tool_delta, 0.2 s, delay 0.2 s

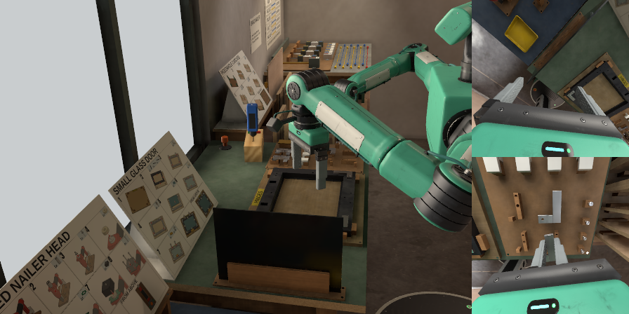R 385 757 1809, 0 100 0, 9 0 100, 17. L 139 513 1038, 1 100 0, -34 0 94, 110. Base. Camera 821, -2 41 91, 100 6 0

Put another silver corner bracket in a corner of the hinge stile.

R576440485500499454483 L501500500500500500500 B500500500
